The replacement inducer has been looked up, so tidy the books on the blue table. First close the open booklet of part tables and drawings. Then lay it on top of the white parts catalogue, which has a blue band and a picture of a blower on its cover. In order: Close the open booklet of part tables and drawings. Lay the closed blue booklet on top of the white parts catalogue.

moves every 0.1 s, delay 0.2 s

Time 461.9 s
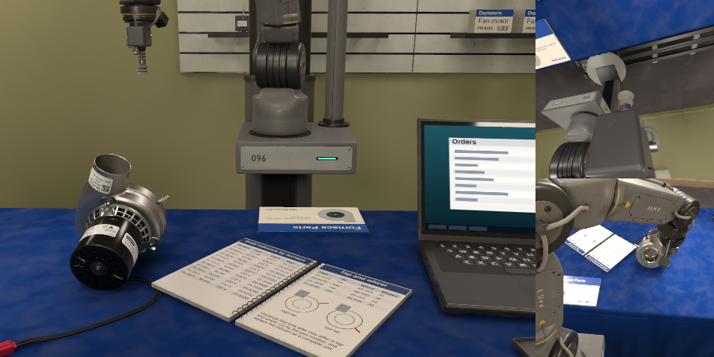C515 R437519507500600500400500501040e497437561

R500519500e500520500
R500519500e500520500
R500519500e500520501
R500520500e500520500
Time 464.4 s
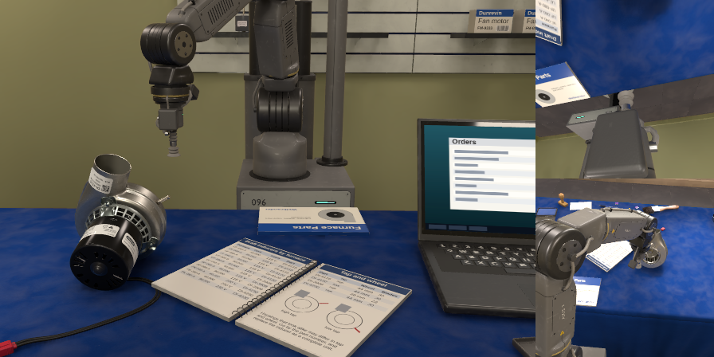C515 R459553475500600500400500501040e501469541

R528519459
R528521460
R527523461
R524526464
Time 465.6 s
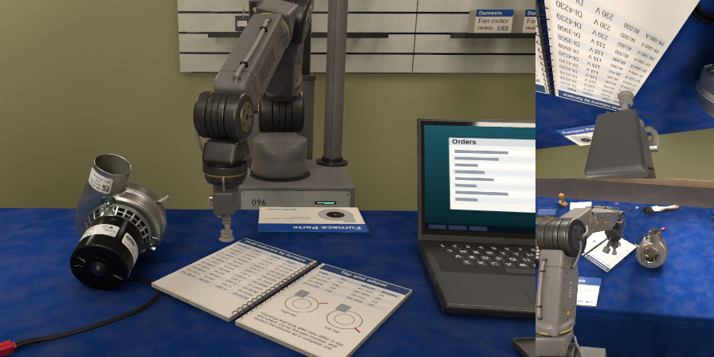C515 R483577441500600500400500501040e507488515

R499511500
R499516500501500501500
R499518501
R499516500500500501500
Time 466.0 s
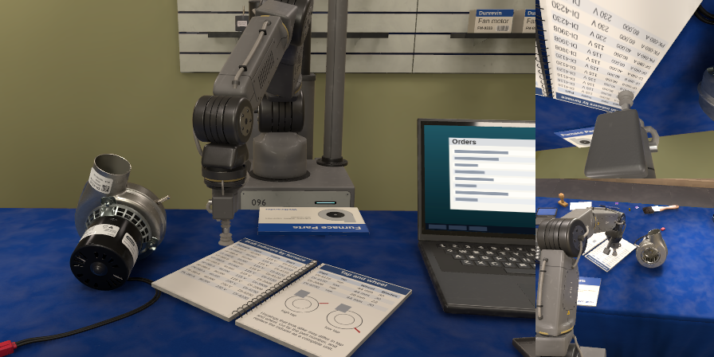C515 R482580441500600500400500501040e507490514

R499511500
R501506500
R501503500501500500500
R501499500502500502500
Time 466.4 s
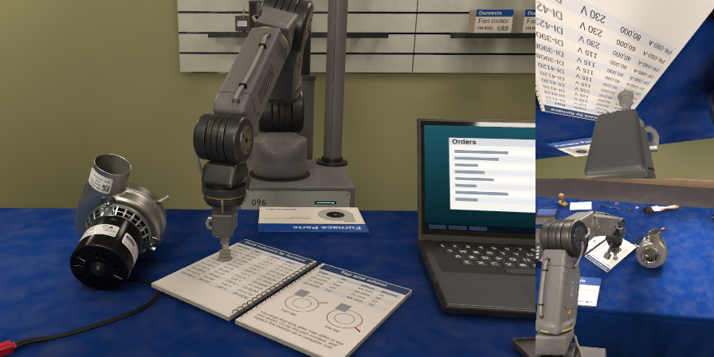C515 R482585441499600500400499501000e507492512

R501495500503500504500
R501489499506500507500
R501483499508500511500
R503481498510500513500
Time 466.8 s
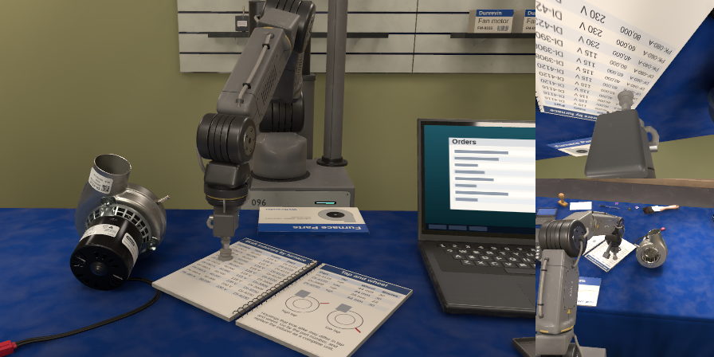C515 R482584441494600504400494501000e510493511

R503480498511499514500
R500481499511499515500
R497481502510499514500
R494482506510498514500
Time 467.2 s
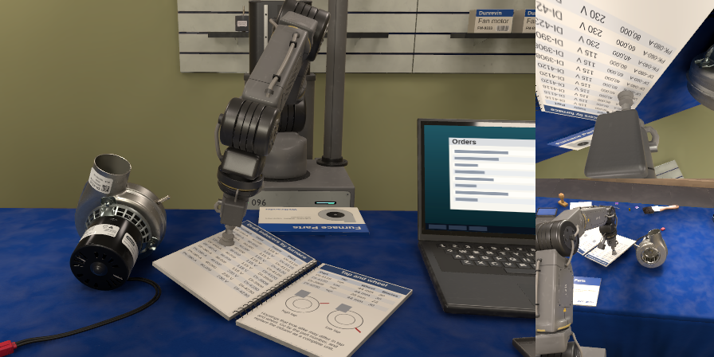C515 R483575440474595520403474498000e517498509

R491483509510497515500
R489483510510497515500
R487484511510497515500
R487485512510497515500
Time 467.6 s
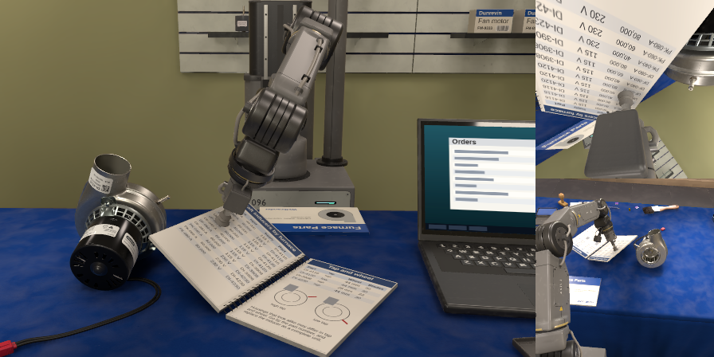C515 R480568443453582532412454489000e522500508

R488486512510497514500
R489488511510497515500
R491489510509497515500
R495490507509497515500
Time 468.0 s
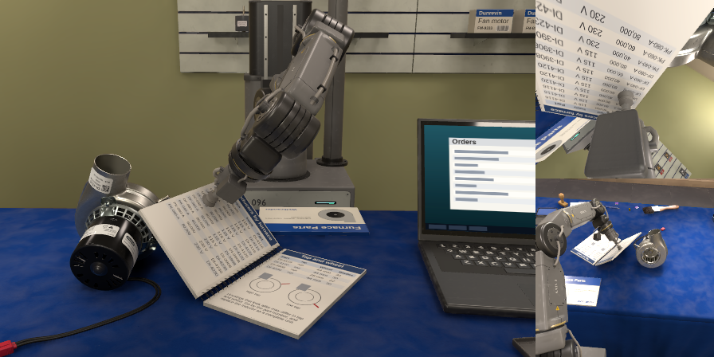C515 R474561448435564541425438477000e527502508

R498490505509497515500
R504491500509498515500
R510493496509499516500
R515495492509499516500
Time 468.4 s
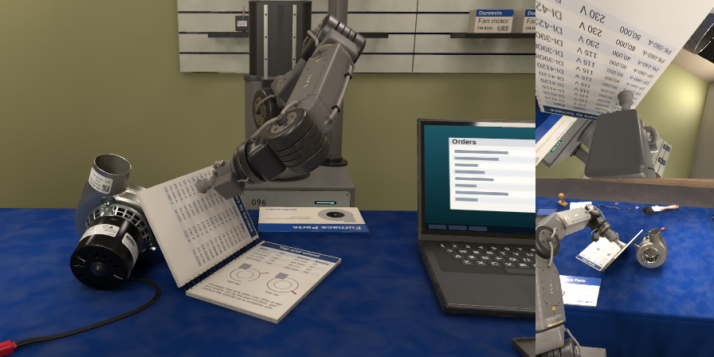C515 R472557451420541545442426465000e533507508

R518496490509500516500
R520497489509500515500
R519499489509500515500
R518500489508500515500
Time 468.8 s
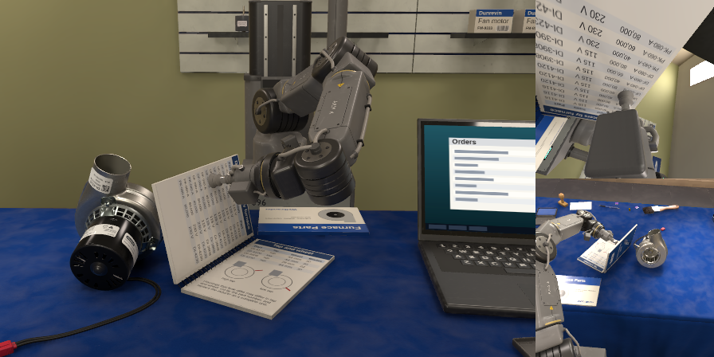C515 R480554447413510548464420452000e537520504

R516501490508500513500
R511501494506500509500
R506501497503500506530
R503501498
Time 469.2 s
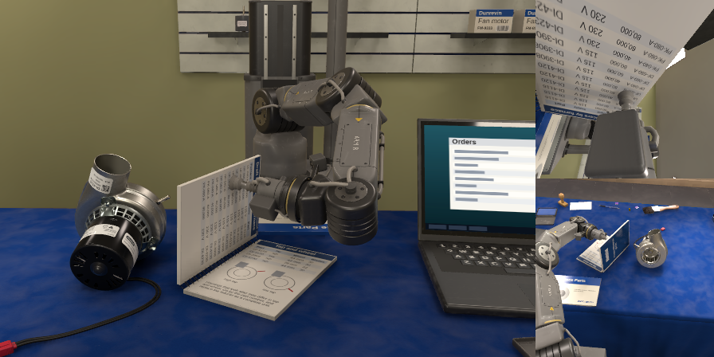C515 R487554443413489548479420444000e538532501

hold
hold
hold
hold
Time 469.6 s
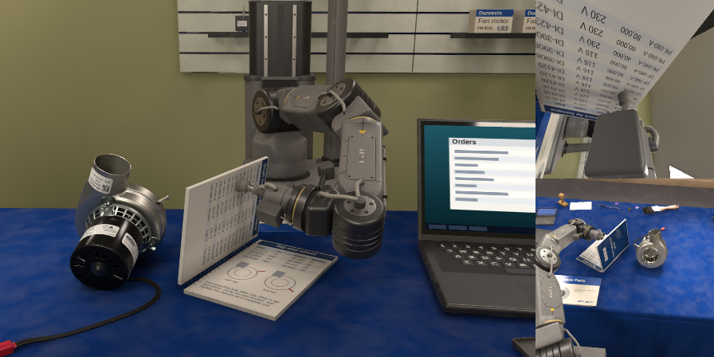C515 R488554442414485548482420442040e538534501

hold
hold
R504502498500498499500
R509504495499496496500
R517507490496493492500
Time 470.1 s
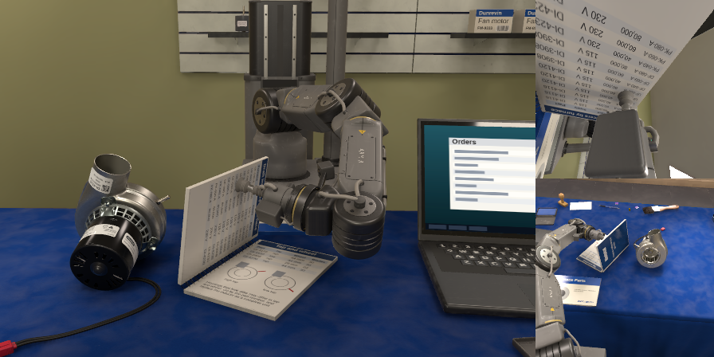C515 R489555442413485547482420442040e538534501

R523510487494492489500
R527515485493492487500
R527520485492492485500
R526525485491493485500
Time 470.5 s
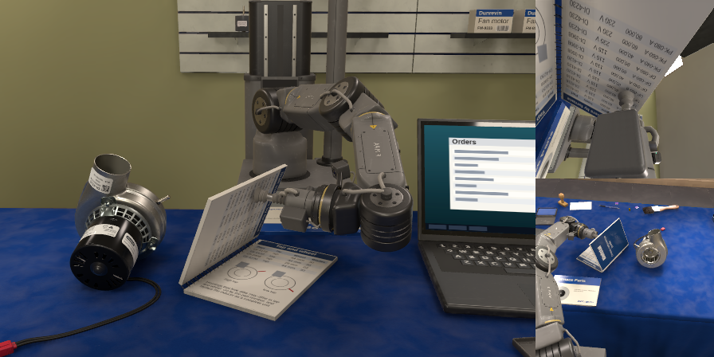C515 R498559437407503538476419446040e540533502

R526528485490494485500
R523530487490496484500
R519530489490497484500
R515528491490498484500
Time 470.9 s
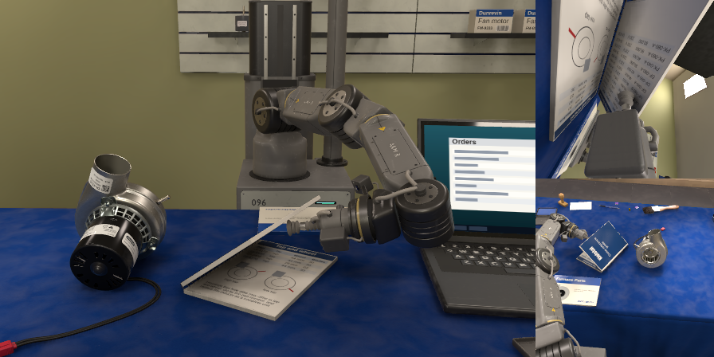C515 R510571430408530527461419456040e539538501

R513523492490498484500
R512516493490499484500
R512510494491500483500
R512504493491501483500
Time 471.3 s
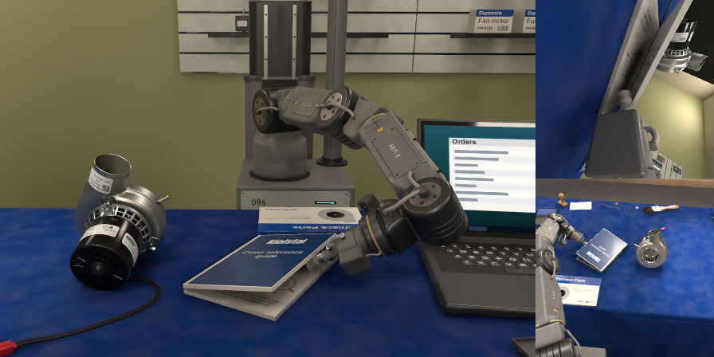C515 R517582426420557517440426468040e539535501

R513501492492502483500
R511495493493502482500
R506488496493502482500
R499482500494502482500
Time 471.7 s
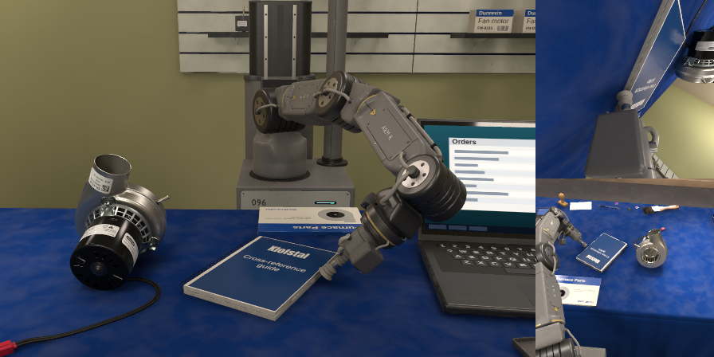C515 R521582424436576512424440476040e537527502

R490480504495502482500
R477483509495503482500e482454514
R468488513496503482500
R463493514496502481500
